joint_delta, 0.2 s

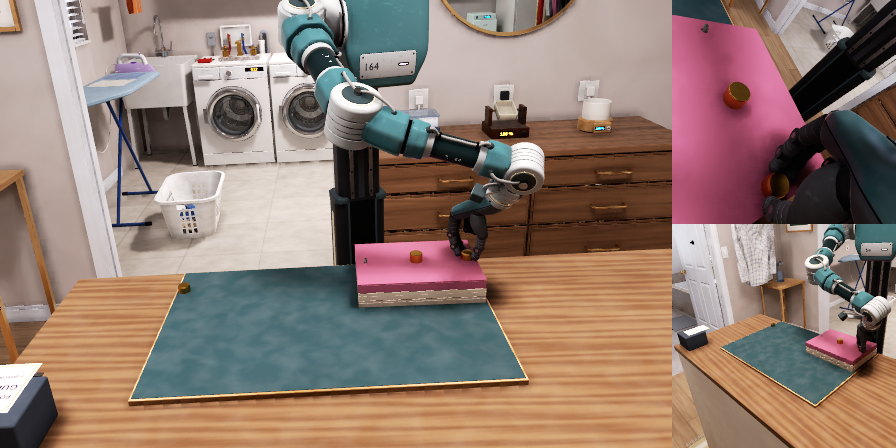R joints 66 0 -95 62 95 -103 -138, 425 69 962, 0 -1 -100, -92 -38 1, 20, tips 15 27 125, 24 62 125, 7 63 126, -10 40 66, -21 40 59. Torso joints 884. Base. Camera 1405 -462 1495, -89 24 -39, 27 96 -4

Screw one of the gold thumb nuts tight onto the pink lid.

R465569574536536583716496t501504499i500496500m500497499r500500500l500500500 B500500500
